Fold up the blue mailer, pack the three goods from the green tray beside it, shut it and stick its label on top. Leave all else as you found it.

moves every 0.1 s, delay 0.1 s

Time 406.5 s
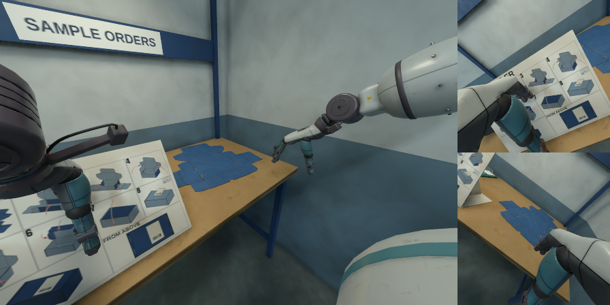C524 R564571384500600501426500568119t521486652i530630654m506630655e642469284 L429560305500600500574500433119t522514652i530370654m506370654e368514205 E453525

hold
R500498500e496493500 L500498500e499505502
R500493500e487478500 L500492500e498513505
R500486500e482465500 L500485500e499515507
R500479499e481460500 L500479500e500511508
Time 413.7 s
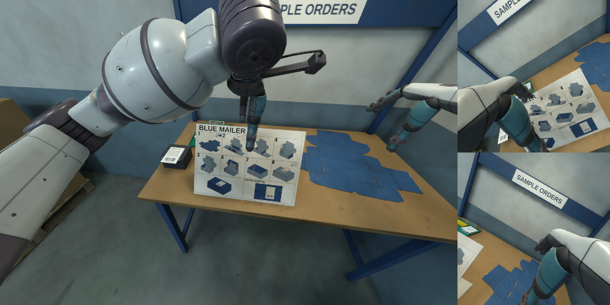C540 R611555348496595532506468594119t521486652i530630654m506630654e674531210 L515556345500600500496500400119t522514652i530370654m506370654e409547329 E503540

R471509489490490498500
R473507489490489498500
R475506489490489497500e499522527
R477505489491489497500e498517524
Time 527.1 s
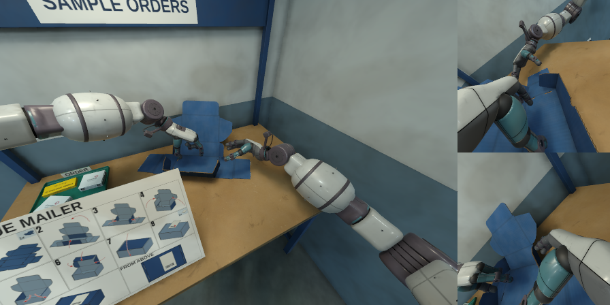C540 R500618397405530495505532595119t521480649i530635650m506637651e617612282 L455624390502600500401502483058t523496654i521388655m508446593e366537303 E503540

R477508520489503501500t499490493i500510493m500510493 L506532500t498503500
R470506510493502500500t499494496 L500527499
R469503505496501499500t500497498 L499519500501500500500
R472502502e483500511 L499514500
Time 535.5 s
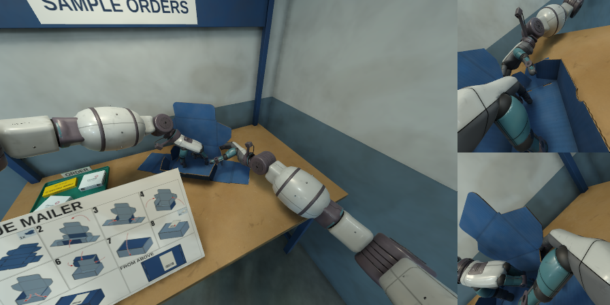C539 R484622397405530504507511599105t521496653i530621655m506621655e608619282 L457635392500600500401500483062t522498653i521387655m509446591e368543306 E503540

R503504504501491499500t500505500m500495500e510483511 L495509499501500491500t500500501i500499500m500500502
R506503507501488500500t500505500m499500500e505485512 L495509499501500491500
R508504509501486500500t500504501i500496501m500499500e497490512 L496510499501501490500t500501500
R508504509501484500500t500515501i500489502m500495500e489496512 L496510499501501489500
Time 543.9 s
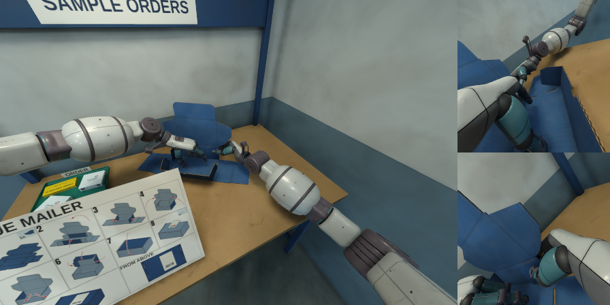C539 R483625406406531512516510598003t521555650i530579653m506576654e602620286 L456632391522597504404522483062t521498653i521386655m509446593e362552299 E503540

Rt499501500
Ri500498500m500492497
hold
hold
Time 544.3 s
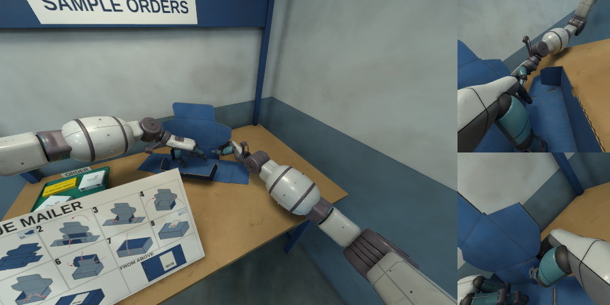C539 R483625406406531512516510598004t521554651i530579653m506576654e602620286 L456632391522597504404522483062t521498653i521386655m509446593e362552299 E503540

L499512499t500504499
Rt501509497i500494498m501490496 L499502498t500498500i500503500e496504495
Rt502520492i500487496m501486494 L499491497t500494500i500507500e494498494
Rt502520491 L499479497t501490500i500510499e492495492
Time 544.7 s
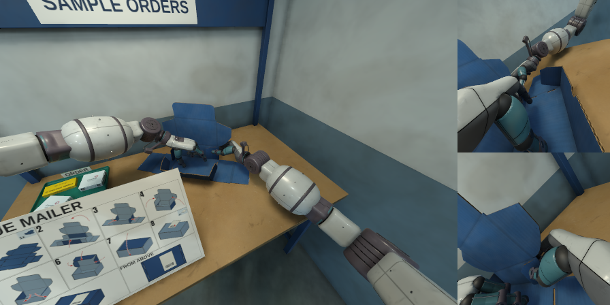C540 R483625406406531512516510598002t521554651i530578653m506574654e602620285 L456632390523597503404523484061t521498653i521388655m509446593e361551297 E503540

Rt501521491i500487496 L499471497t501490497i501511493e492491492
Ri499486495 L499469496t501489491i502511488e494488495
R500500500 L500471496t502489485i503509484e495487496
Rm501488495 L500473497t502491483i501504491e495487496
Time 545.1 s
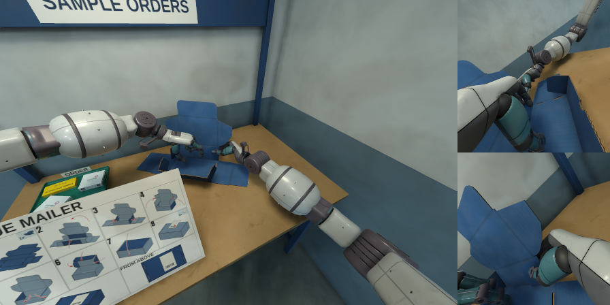C539 R483626406406531512516510598000t522555651i529578653m506573653e602620285 L456620389526597504405526484039t522484648i523403645m509446593e358547295 E503540

L498472498t501496490i501503493e494487494
L493473498500500501500t500496494i499499500e495488495
Rt500518492i501487496m501490495 L486475498t500498498i501503497e493488492
R500501501500499500500t500519492m500489495 L477484499499499502500t501498499
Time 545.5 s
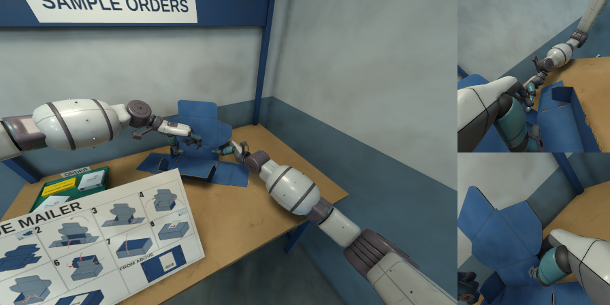C540 R483625406406531512516511598000t522554651i529578653m506572654e602620285 L454609388525597504405525484029t524476634i524406637m509446593e356541292 E503540

R500501502t500521491i500485495 L470492500499498503500
R501501505500497500500 L467497502499498504500t500500499
R501502507500496499500 L466499503499499505500t499500500e493494491
R503500510500495499500 L466500502499499505500e494492492
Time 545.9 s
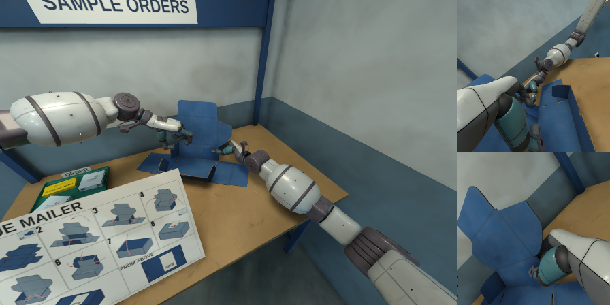C540 R483626407405531509513511599000t522554651i529578653m505572654e604616289 L441605388521598504404521481027t524475633i525409635m509446593e352539288 E503540

R503501512500494500500 L467500501499498504500
R504500514500492500500 L466499502499498504500
R505501516500492499500e504468524 L466502502498498504500
R506499518501492499500e495481518 L467503502499496504500
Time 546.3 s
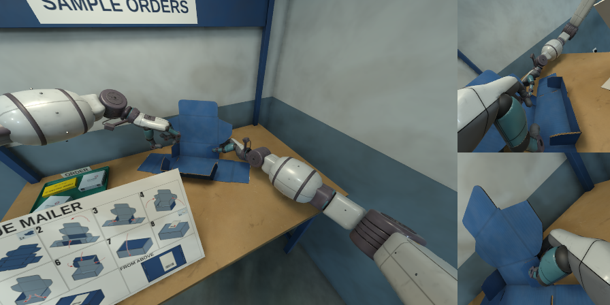C539 R484626411405531500504511599000t522554651i529578653m505571654e606604298 L427605389515599503403515479027t524475634i525409635m509446593e349538284 E503540

R506500518501492500500e484498511 L468505502499493504500
R503500517500491500500e476507508 L471507501499491504500
R502500516500491500500e474506510 L475510500499489503500
R502500517501491499500 L480512500499488502500
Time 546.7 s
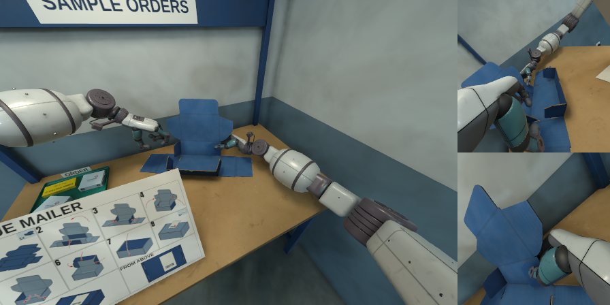C540 R485626418406531489492511599000t522554651i529578653m505571654e598605302 L414608389510599503406510469027t524475634i525409635m509446593e346537279 E503540

R503500515501492500500 L484513500500488501500
R502500513500493500500t498521491i501484495 L488513500500488501500
R502501511500494500500 L489513499500488501500
R501499510501494499500 L491512499500488501500e494497489
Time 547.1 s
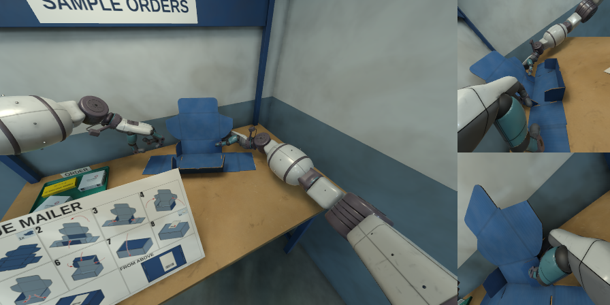C540 R486626423407530478481511598000t522554652i529578653m505571653e588603306 L408613389507600503412508453027t524475634i525409635m509446593e343538274 E503540

R501500508501495499500 L490513499500488500500
R500499506 L491512500500488500500
R500501503500498500500 L491514500500488500500
L492513500500488501500
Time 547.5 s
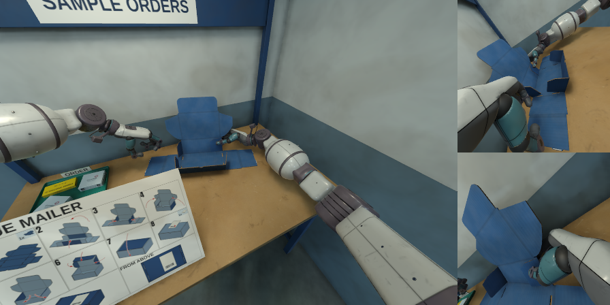C540 R487626426409531473476511596000t522553652i530578653m505571653e583601309 L404618389506600504422507438027t524475634i525409635m509446593e342538271 E503540

L492512499500489501500
L495507499501493500500
L497503499501497500500
hold
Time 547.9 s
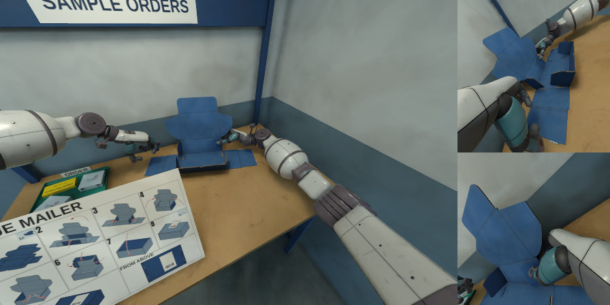C540 R487626426409531473475511596000t522553652i530577653m505571653e583601310 L401622389506600505430507429027t524475634i525409635m509446593e340538268 E503540

hold
hold
hold
R501499499t497522490
R501499498
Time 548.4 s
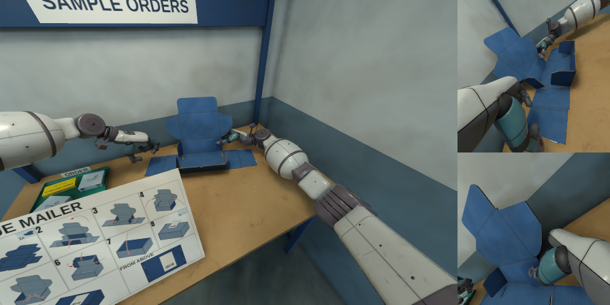C540 R487626426409531473475511596000t522553652i530577653m505571653e583601309 L401622389505600505430507429027t524475634i525409635m509446593e340538268 E503540

R501499499
hold
hold
hold
L494511513500506500500
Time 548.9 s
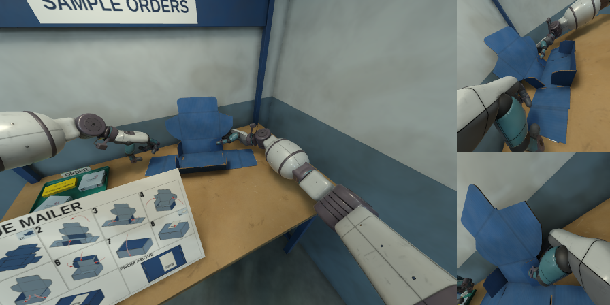C540 R487625426409531473475511596000t522553652i530577653m505571653e584601309 L401622389505600505430507429027t524475634i525409635m509446593e340538268 E503540

L489521524500511500500
L490529523500509500500e515514527
L495528512500504500500e510509517
L499517503e504506506
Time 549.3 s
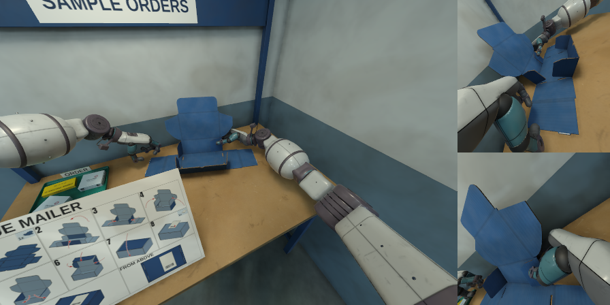C540 R487626426409531473475511596000t522553652i530577653m505571653e584601309 L398632395506600504423507437027t524475634i525409635m509446593e345543277 E503540

Rt496521490i500485494 Le501504502
hold
hold
L500501500
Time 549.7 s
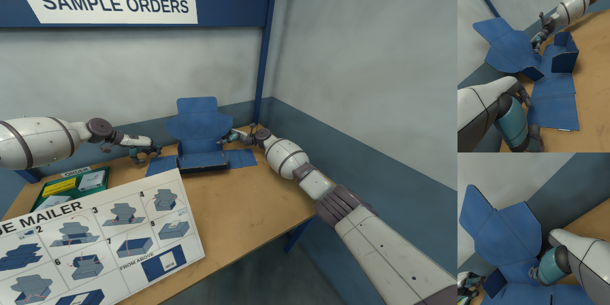C539 R487625426409531473475511596000t521553652i530577653m505571653e584601310 L398633396506600504423507437027t524475634i525409635m509446593e345544278 E503540

L500502500
L498509498
L497516497500499501500
L497520497
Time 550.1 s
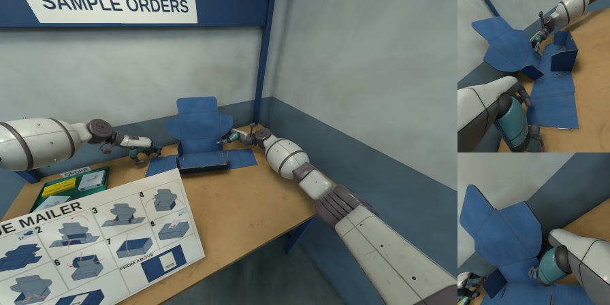C540 R487625426409531473475511596000t521553652i530577653m505571653e584601309 L397636395505600504423507437027t524475634i525409635m509446593e345545277 E503540

L500517499500499500500
L505511500
L509504501e503498505
L512502502t501500500i500499500
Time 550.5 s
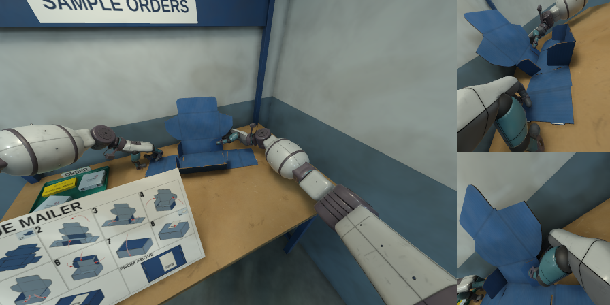C539 R487625426409531473475511596000t521553652i530577653m505571653e584601310 L398641395505600504423507436027t523475633i525410635m509446593e346546279 E503540

L512502502
hold
L505501500
L503499500501500499500
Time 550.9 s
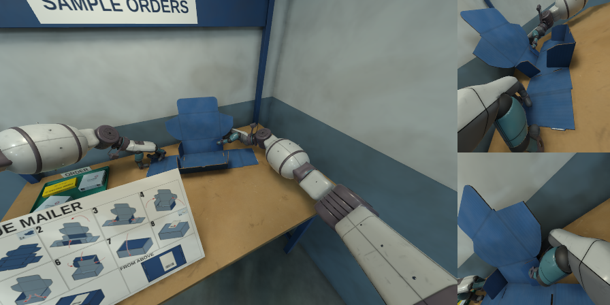C540 R488625426409531473475511596000t521553652i530577653m505571653e584601310 L401641396505600504423506436028t523476634i525409635m509446593e347546280 E503540

L503495500502500498500
L502491500503500496500t502498499
L502488500505500493500
Rt496521491m502489495 L503488500508500490500t502497498
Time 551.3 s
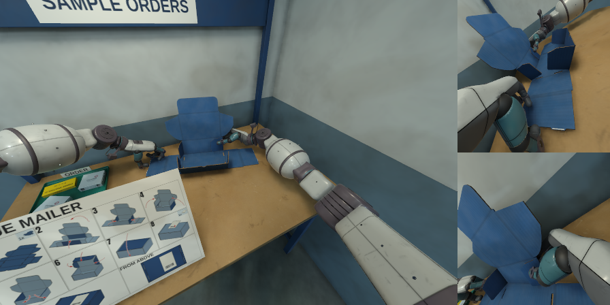C540 R488625426409531473475511596000t521553651i530577653m505571653e584601309 L401638395510599508423513437029t524476634i525409635m509446593e345547277 E503540

L502489500509499489500
L502493501506499492500t502497498
Lt502497498
hold
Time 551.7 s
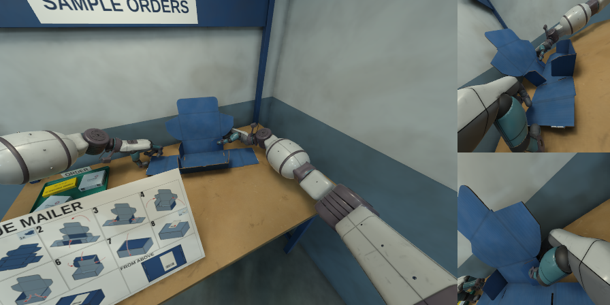C539 R488625426409531473475511596000t521553652i530576652m507571654e584601310 L401635396520597516426526438028t524475633i525409635m509446593e343551272 E503540

hold
L505494501503500497500
L507487501505500494500
L510483501506500492500
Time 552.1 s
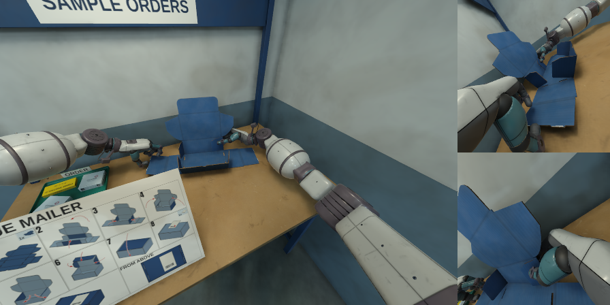C540 R488625426409531473475511596000t521553652i530576652m507571654e584601309 L402632396523595520427530439027t525475633i525409635m509446593e342552270 E503540

L513482501506500492500
L516482502506500492500t501498500
L517483503506500492500e498513492
L513489502505500494500
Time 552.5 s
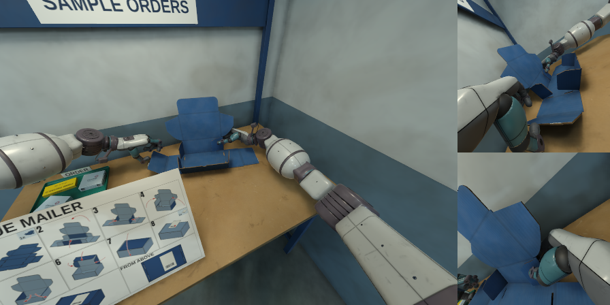C539 R488625427409531473475511596000t521553652i530576652m507571654e584601310 L407624397533591527430542442026t525473632i525409635m509446593e340554267 E503540

L504498501
L490503499501505499500t501500502e501510498
L477505496500510500500t500501502e503516500
L468506494499513500500e504516502
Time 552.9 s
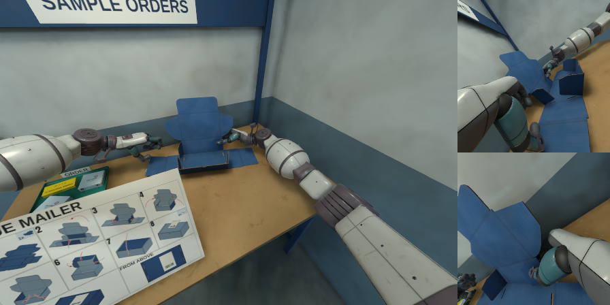C540 R487625426409531472475511596000t521553652i530576652m507571654e583601309 L404624396536590526427545448026t525473633i525409635m509446593e341559265 E503540

L469504493499513501500t499502500e505514504
L480502495
L492500498499503500500
hold
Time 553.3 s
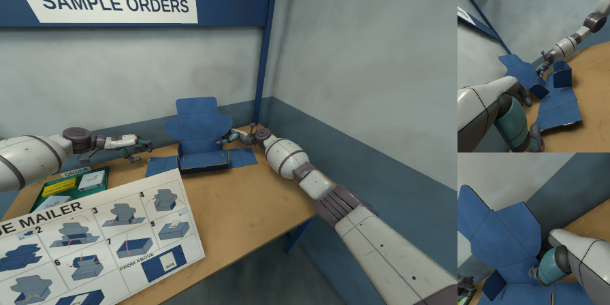C540 R487625426409531472475511596000t521553652i530576652m507571654e584601309 L396625393538590521421544456027t524475633i525409635m509446593e342563266 E503540

hold
Li500500501
L500500500t500502504i499496507m499500505
Lt500512515i500484517m498496525
Lt500525520i502471518m497471551
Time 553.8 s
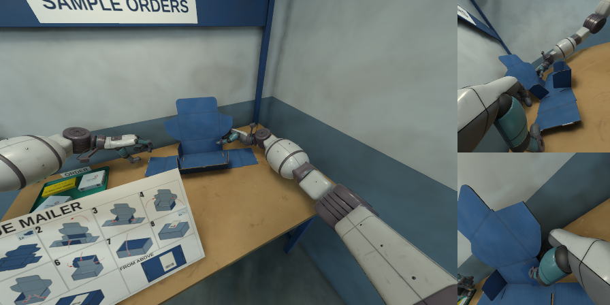C540 R487625426409531472475511596000t521553652i530576652m507571654e584601309 L396625393538590521421544456030t524476636i524406640m508446596e342563267 E503540

Lt500532514i504472511m498442553
Lt499525504i506479501m499431534
Lt497513499i504491499
Lt497506499m500476501
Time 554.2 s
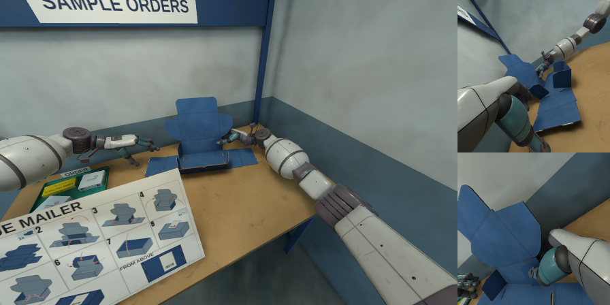C540 R487625426409531472475511596000t521553652i530576652m507571654e584601309 L396625393538590521421544456111t524509653i529373654m506384655e342562267 E503540

Lt498504499
hold
hold
L505502496503493499500t500495501i500505501m500502499
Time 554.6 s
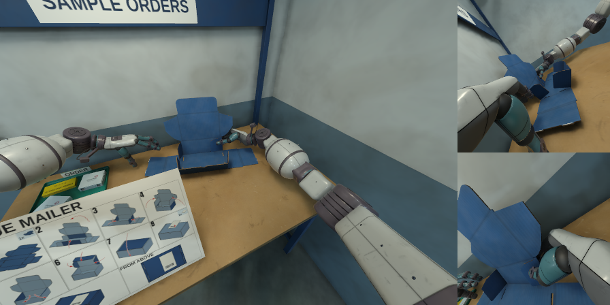C540 R487625426409531472475511596000t521553652i530576652m507571654e584601309 L396625393538590521421544456119t521514652i530370654m506370655e342562267 E503540

L509503492506487499500t500492502i500507501m500505500
L512506490507486499500t500492502i500507501m500508500e488504470
L513507493506488498500i500505500m500505500e493510476
L514510497504493498500i500504500m500505500e498512487
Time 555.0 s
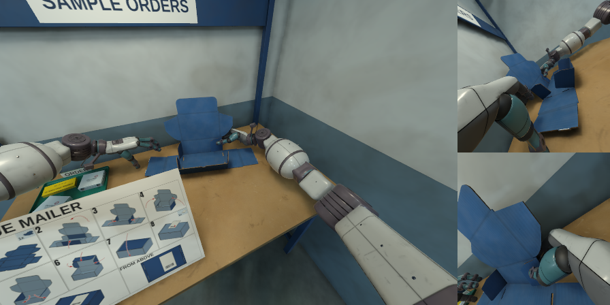C539 R487625426409531472475511596000t521553652i530576652m507571654e583601310 L399627392535588533429548448109t521507653i530378655m506377655e338564257 E503540

L513508501502497499500t500499500i500503500m500504500e501509497
L512505503e502507502
L512505502m500502500
L510505502t502496500
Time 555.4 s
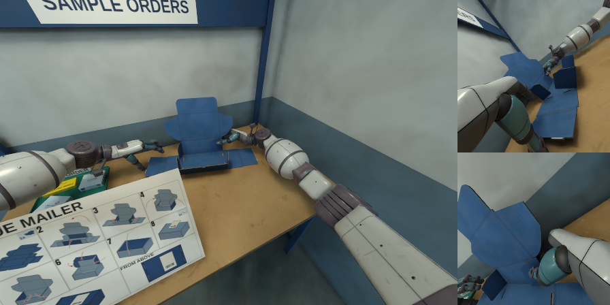C539 R487625426409531472475511596000t521553652i530576652m507571654e583601310 L404628392534587536432549446106t519508653i530382655m506381655e338566257 E503540

Lt503494500
L504499501t503493502i500503501m500502500
L505494501t503486503i500509501m500505500
L506489501t502498500i500500499m499500500
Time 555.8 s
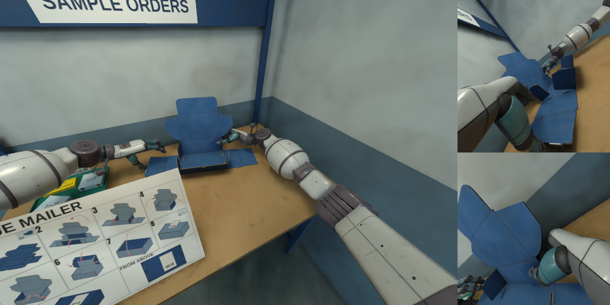C540 R487625426409531472475511596000t521553652i530576652m507571654e584601309 L406627392534587536432549446101t520504653i530383655m506382655e339565256 E503540

Rt497521491i499485494m500489495 L506487501i500497499m500498500
L508488501t501504498m500497500
L510491502t501503499
L512496502
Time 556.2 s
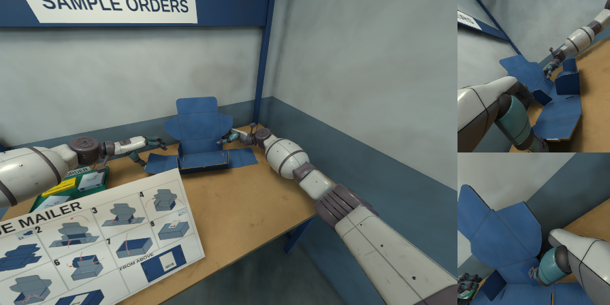C540 R487625426409531472475511596000t521553652i529576652m506571654e584601309 L409623392535586536432550446100t521502653i530382655m506382655e338564257 E503540

L512498503
L508499502
Lt501498501
hold
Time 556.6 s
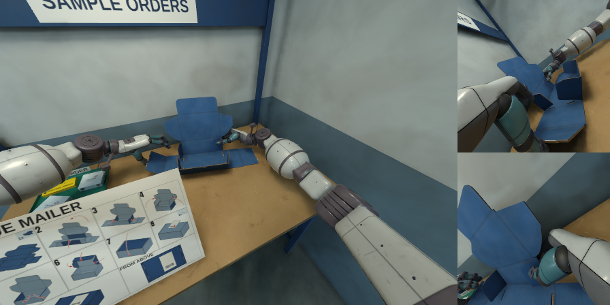C540 R487625426409531472475511596000t521553652i529576652m506571654e584601309 L412622393535587536432550446103t521505652i530382655m506382655e339564258 E503540

Lt501497501
L501501500t501496501
L503502500
L511507500502499497500t501496501
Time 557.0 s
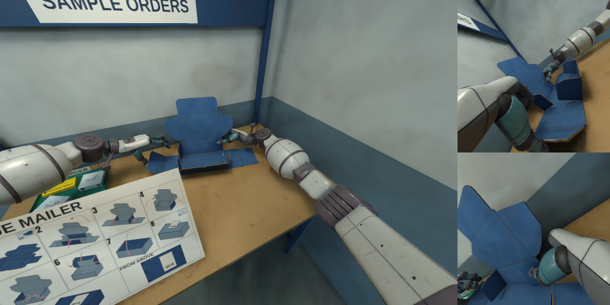C540 R487625426409531472475511596000t521553652i529576652m506571654e584601309 L412622393535586536432550446102t521504653i530382655m506382655e339564258 E503540

L519511500504499495500
L523510500
L522502502502499498500t501498500
L519490503
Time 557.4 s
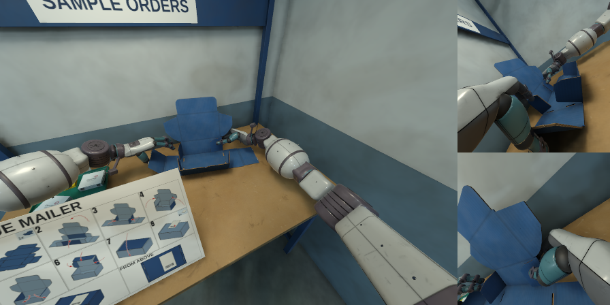C540 R487625426409531472474511596000t521553652i529576652m506571654e584601309 L420625393538584540435555447099t521501654i530382655m506382655e341569259 E503540

L516482503500500501500
L514476503499500502500
R499500499 L516476503
L519478503499500501500
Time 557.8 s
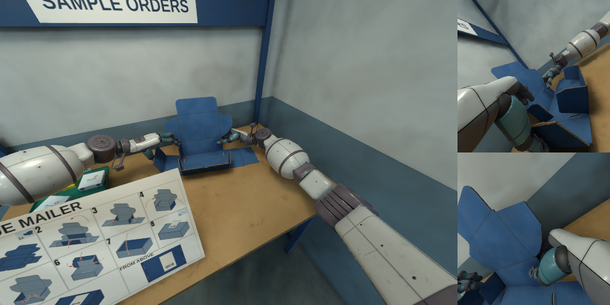C540 R487625426409531472474511596000t521553652i529576652m506571654e584601309 L426617395537584539434553447102t521504653i530382655m506382655e341564262 E503540

L521481504499500501500
L523483505499500501500t502496501
L524486505498500501500
L526488505498500501500t502496501
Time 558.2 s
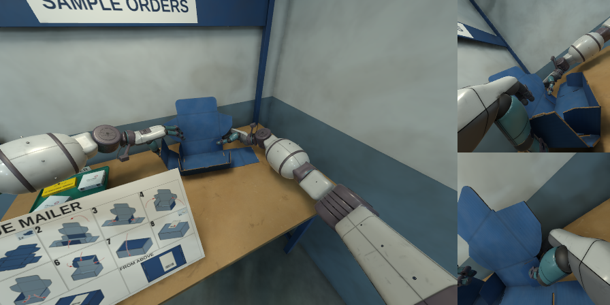C540 R487625426409531472474511596000t521553652i529576652m506571654e584601309 L434610397535586538433551446100t521503653i530382655m506382655e342560268 E503540

L528491505499500501500
L528494505499500501500
Rt498516494i501489496m501491496 L528497506499500501500e509489519
Rt498514494i501490496 L528500506t502499500
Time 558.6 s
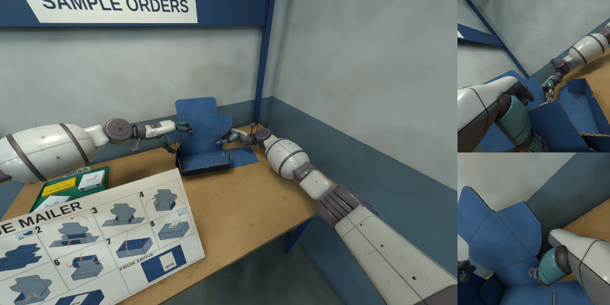C540 R487625426409531472474511596000t521553652i529576652m506571654e584601309 L446606399534587536432549445098t521500654i530382655m506382655e346556276 E503540

Rt499518493i500488496 L525502505t502500500
Rt499521491i500486495m500489495 L516502502
Rt499522490i500485494 L504501501
Ri500484494m500489494 L485499498500500500500
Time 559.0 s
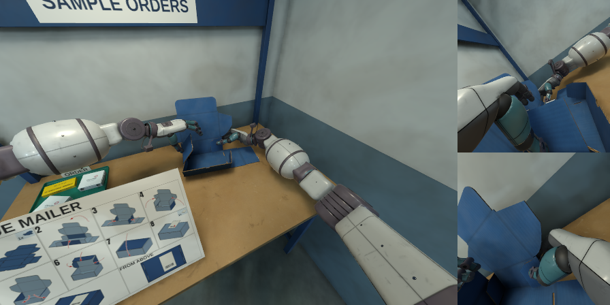C540 R487625426409531472474511596000t521553652i530577653m506572654e584601309 L453607400533588535432548445101t522503653i530382655m506382655e348554280 E503540

L469498495t501497501
L459497493500499501500
L457497492t499499500e485498474
L454496492499500501500e486498474
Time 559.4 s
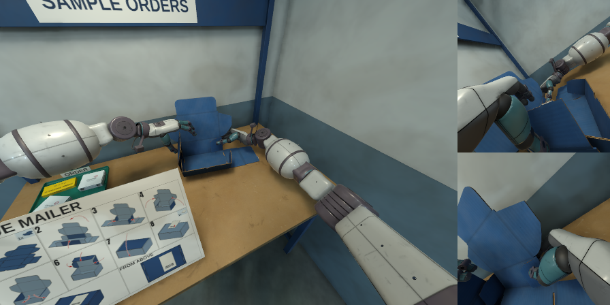C540 R487625426409531472474511596000t521554652i530577653m505572654e584601309 L441606398532588535431547444099t523501654i530382655m506382655e343555271 E503540

L452498492t499501500e487498475
L449500492498500502500t499502500e488497475
L448501491498500502500e489495477
L446499491498500502500
